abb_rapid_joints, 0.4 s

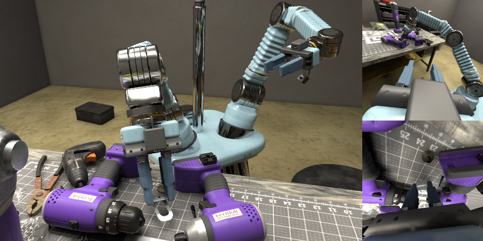R joints 18 33 -2 42 -12 73 -13, 642 -509 38, 43 -8 -90, 19 98 0, 25. L joints -19 9 0 103 65 61 -101, 444 -53 158, 4 -98 -21, -100 -4 0, 45. Torso joints 250. Camera 1037 -686 366, -80 45 -40, 49 87 -1
T_ROB_R: MoveAbsJ [17.5,32.5,-2.4,41.7,-12.2,72.9,-12.5], vmax, fine, tool0;
T_ROB_R: g_MoveTo 25.2;
T_ROB_L: MoveAbsJ [-18.8,8.8,0.4,103.5,64.8,60.6,-100.6], vmax, fine, tool0;
T_ROB_L: g_MoveTo 45.4;
Set_torso [249.7];

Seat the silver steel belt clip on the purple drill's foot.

T_ROB_R: MoveAbsJ [13.4,23.5,0.2,44.3,-11.6,81.0,-17.8], vmax, fine, tool0;
T_ROB_R: g_MoveTo 0.2;
